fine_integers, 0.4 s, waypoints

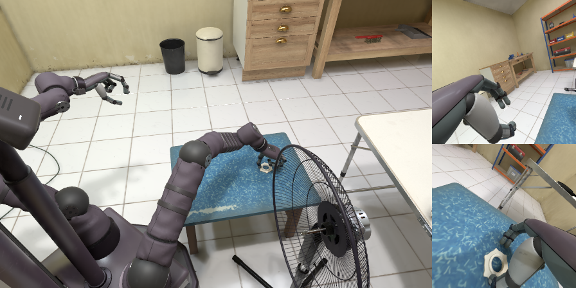R 772 -192 417, 0 1 -100, 66 -75 0, 63, tips 14 1 139, 23 80 140, 7 80 141, -9 32 70, -22 32 63. L 427 301 794, 50 -30 -81, -87 -18 -47, 34, tips 15 -17 139, 24 -66 140, 6 -66 141, -9 -32 70, -22 -32 62. Camera -80 -558 1406, 57 45 -69, 61 -79 -2
77243,-19243,41653,-29368,-11024,-98,6347,1417,148,13929,2340,7994,14031,655,7996,14061,-902,3241,6982,-2220,3168,6276,42750,30116,79352,-21351,19374,-9146,3429,1504,-1686,13928,2388,-6592,14039,632,-6638,14062,-895,-3223,6975,-2228,-3196,6249

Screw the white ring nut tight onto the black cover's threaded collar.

77197,-19353,41093,-29525,-11029,-104,5651,1517,48,13929,2340,7253,14033,653,7108,14057,-904,3241,6921,-2222,3166,6285,42794,30103,79355,-21352,19378,-9131,3408,1495,-1715,13924,2386,-6597,14036,630,-6654,14068,-892,-3222,6985,-2226,-3196,6257
